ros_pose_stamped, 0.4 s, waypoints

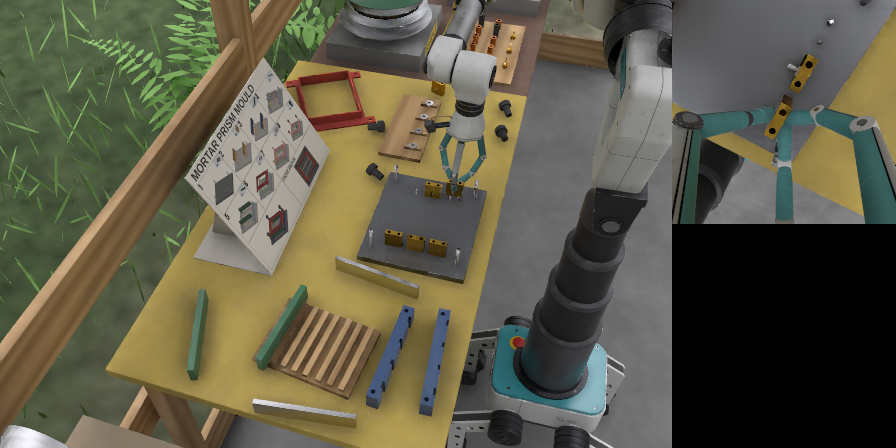R 319 -99 70, 3 7 -100, -6 -100 -7, 6, tips 0 -16 198, 6 3 197, -4 3 197. Base. Camera 227 1022 1166, 22 -63 -74, -96 -28 -4
pose: {position: {x: 0.3190, y: -0.0987, z: 0.0699}, orientation: {x: -0.999, y: 0.030, z: -0.014, w: 0.037}}
gripper: {position: 0.0061}
thumb: {thumb_x: 0.0000, thumb_y: -0.0164, thumb_z: 0.1984}
index: {index_x: 0.0062, index_y: 0.0028, index_z: 0.1971}
middle: {middle_x: -0.0041, middle_y: 0.0031, middle_z: 0.1972}
base: {forward: 0.0000, left: 0.0000, turn_left: 0.000}

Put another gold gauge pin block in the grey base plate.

pose: {position: {x: 0.3195, y: -0.1002, z: 0.0618}, orientation: {x: -0.999, y: 0.030, z: -0.014, w: 0.037}}
gripper: {position: 0.0085}
thumb: {thumb_x: 0.0000, thumb_y: 0.0072, thumb_z: 0.1897}
index: {index_x: 0.0015, index_y: -0.0116, index_z: 0.1927}
middle: {middle_x: -0.0011, middle_y: -0.0129, middle_z: 0.1922}
